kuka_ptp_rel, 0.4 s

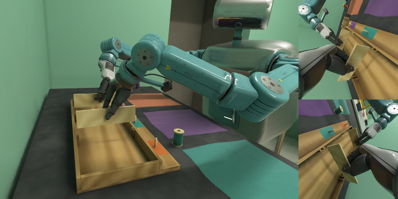R joints 101 16 -69 55 93 -63 -66, 723 -47 892, 43 1 -90, -3 100 0, 2, tips 16 35 124, 24 53 125, 6 52 125. L joints 93 24 -52 62 84 -73 -68, 721 130 893, 43 0 -90, -1 100 0, 2, tips 16 -38 125, 24 -55 125, 7 -56 125. Torso joints 143. Base. Camera 813 633 1087, -38 -88 -28, -92 38 7

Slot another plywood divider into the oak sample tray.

R: PTP_REL {A1 -1.18, A2 -1.02, A3 0.83, A4 -2.40, A5 1.40, A6 -0.83, A7 -6.09}
R: GRIP(0.0)
L: PTP_REL {A1 -2.43, A2 0.92, A3 0.42, A4 2.15, A5 -0.51, A6 2.41, A7 -0.41}
L: GRIP(0.0)
